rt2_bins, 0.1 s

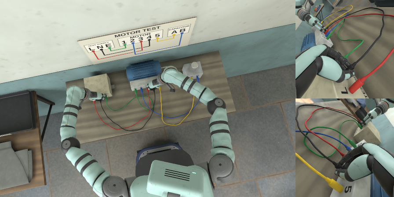R 549 -35 65, -2 -1 -100, 5 100 -1, 10, tips 15 28 104, 18 51 105, 4 52 104. L 549 291 65, 1 0 -100, 5 100 0, 10, tips 16 -29 104, 18 -51 106, 4 -51 105. Base. Camera 196 33 1485, 21 -1 -98, -20 -98 -3

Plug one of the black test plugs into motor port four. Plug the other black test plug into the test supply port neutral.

0 125 128 128 128 127 131 219 128 128 128 128 128 128 128 128 128 126 128 128 128 128 131 213 128 128 128 128 128 128 128 128 128 128 128 128
